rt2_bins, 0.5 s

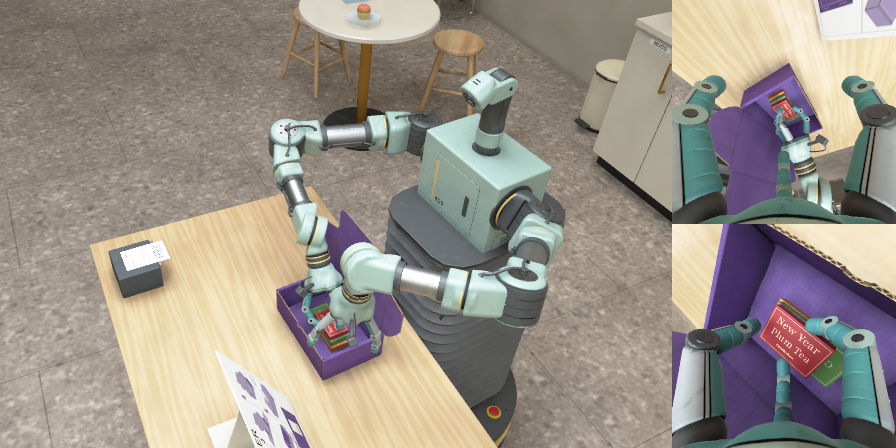R 463 28 862, 2 51 -86, -4 -86 -51, 58, tips 0 -38 147, 32 18 146, -32 18 147. L 530 178 1033, -1 -22 -98, 100 -4 0, 137, tips 0 77 147, 67 -38 147, -66 -38 147. Base. Camera 1046 906 2127, -41 -62 -67, -85 52 4

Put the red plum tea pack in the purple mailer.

0 128 128 129 128 128 128 156 128 126 128 137 134 131 119 134 131 107 133 132 99 123 113 56 128 124 129 121 132 129 135 132 129 128 128 128
